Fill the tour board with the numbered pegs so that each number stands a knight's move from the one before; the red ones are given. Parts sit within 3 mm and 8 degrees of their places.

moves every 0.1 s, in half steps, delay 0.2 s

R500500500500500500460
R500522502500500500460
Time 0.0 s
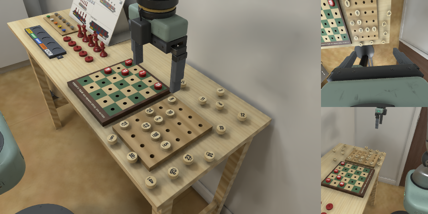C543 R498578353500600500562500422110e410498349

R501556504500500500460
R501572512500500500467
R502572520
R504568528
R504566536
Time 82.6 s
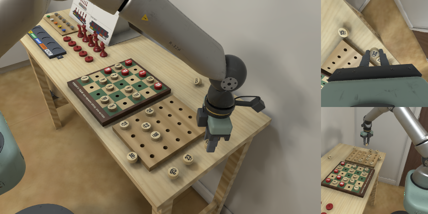C543 R535634355501600500503500400027e456530360

R427500569500474500500
R427500569500474500500
R427500571500474502500
R427500573500474502500
R427500571500474500500
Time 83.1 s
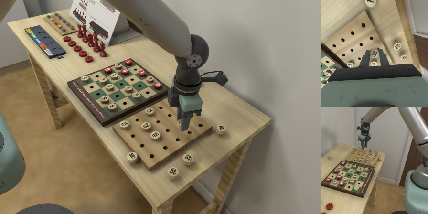C543 R516633372501600500526500403027e444519365

R427500569500474500500
R427500569500474500500
R427500571500474502500
R427500571500476502500
R427500569500476500500
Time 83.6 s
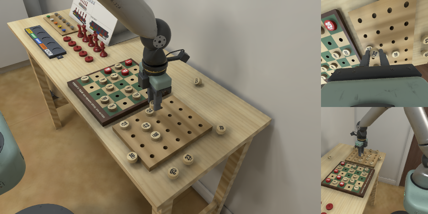C543 R496633392501600500549500413027e433513371

R427500569500474500500
R427500571500474500500
R427500571500474500500
R427498571500474500500
R427500569500474502500
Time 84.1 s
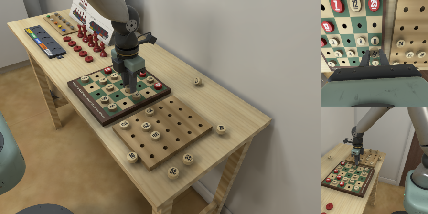C543 R476633412500600500569500428027e423510376

R429502568500474502500
R427504571500474500500
R429506568500476500500
R437510560500478500500
R451512547500482500500
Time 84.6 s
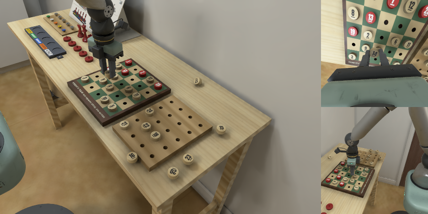C543 R456633432500600500585500447027e416510383

R468514531502488500500
R481512518502494502500
R491506508
hold
hold
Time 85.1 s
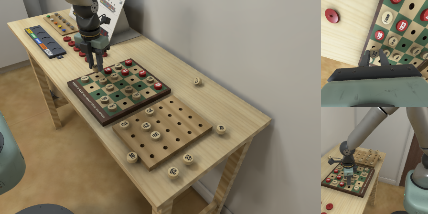C543 R444636443500600500592500460027e413512389

hold
R500514498
R499528496e500510520
R502530498e500512520
R500522500500498498500e505510513
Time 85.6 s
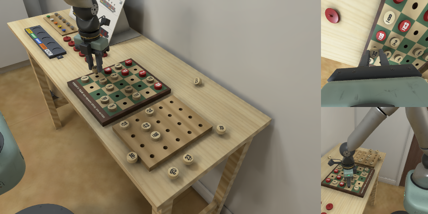C543 R443639443500600501592501460027e414512389

R500518500
R500516500
hold
hold
hold
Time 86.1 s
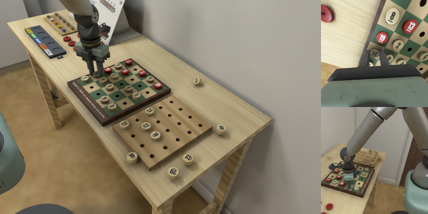C543 R443644443500600500592500461027e415515393

R500500500500500500510
hold
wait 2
R500498500
R500486500
R500472500
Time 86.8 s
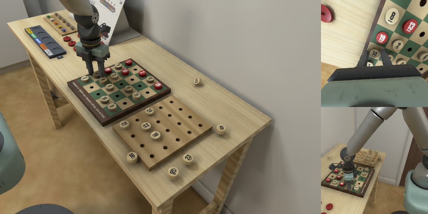C543 R443644443500600500592500461037e415515393

R505464497500502500500
R512466491
R531476481500506500500
R549486471500510500500
R571494458500514500500
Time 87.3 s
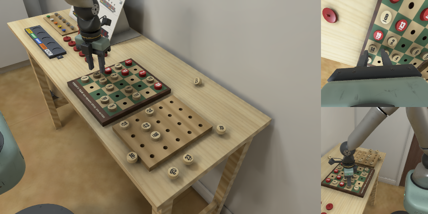C543 R445637442500600500591500459037e413512389

R583498450498516500500
R590500444498516500500
R593500446500518500500
R590500444500518500500
R591500446500516500500
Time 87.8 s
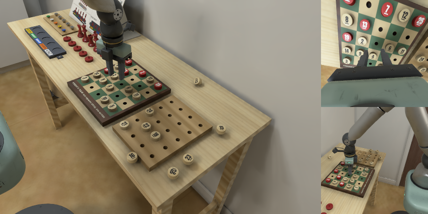C543 R467635429500600500585500447037e421512384

R591500446500516500500
R591502446500518500500
R590500444500518500500
R590500444500518498500
R591500446500518498500
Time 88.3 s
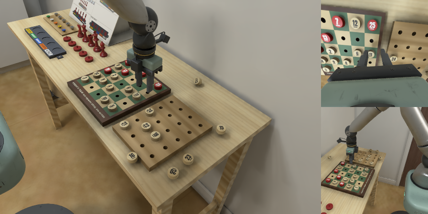C543 R492635413499600500574500433037e433516379

R591500448500516500500
R590500444500516500500
R590500444502518498500
R591500446502518498500
R591502446500516500500
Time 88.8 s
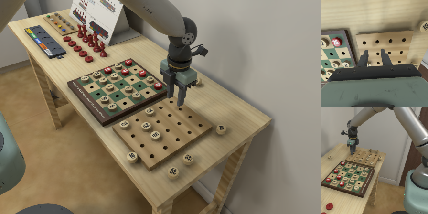C543 R517635398500600500562500422037e446524374

R591502446500516500500
R589502447500518500500
R576508453500516498500
R562518464500512498500
R542518477
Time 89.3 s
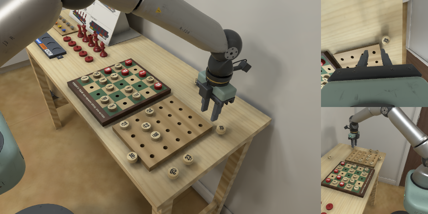C543 R542636383500600500548500412037e460538368

R523516485500504500500
R509508494
hold
hold
R500512500
